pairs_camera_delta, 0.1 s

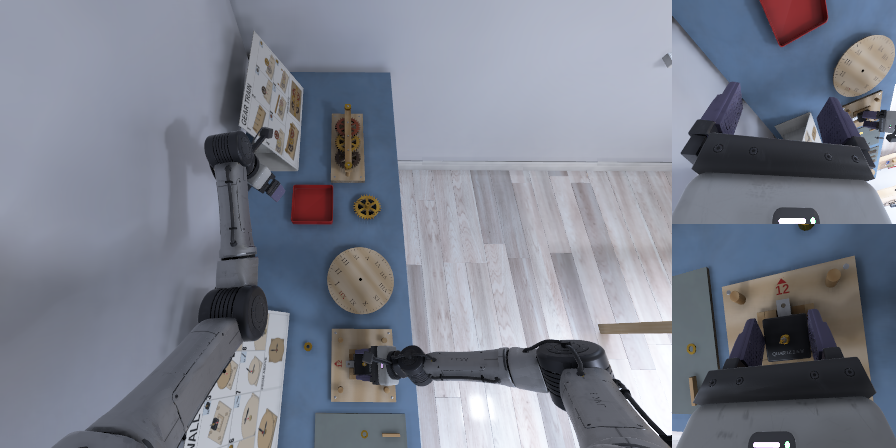R 77 407 840, -73 28 62, 0 -91 42, 55. L -190 -104 762, 18 28 95, 81 51 -30, 94. Base. Head 0 69. Camera 983, 0 -36 -93

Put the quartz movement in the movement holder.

R: position x=-2 y=+3 z=+3 rotation rx=+1.9 ry=+1.7 rz=-0.6 grip=-10 | L: position x=+0 y=+0 z=+0 | base forward=+0 left=+0 turn_left=+0.0
